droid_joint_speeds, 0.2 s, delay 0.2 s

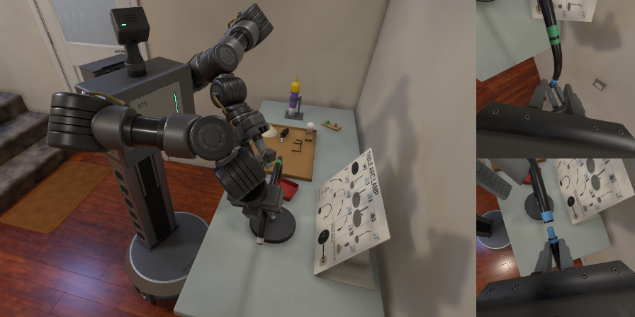R joints 122 18 -127 67 -44 52 -129, 661 -142 364, 5 47 -88, 95 25 18, 15. L joints 130 -1 -105 95 -61 -8 -86, 601 -70 427, 69 -24 -68, 70 1 71, 33. Torso joints 709. Base. Camera 858 -532 863, -46 64 -62, 81 59 0

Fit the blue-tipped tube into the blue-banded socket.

[-0.01, 0.00, -0.01, -0.02, 0.00, 0.01, -0.01, 1.00, -0.01, -0.03, -0.02, -0.01, -0.01, -0.03, 0.01, 0.70, 0.000, 0.000, 0.000, 0.00]
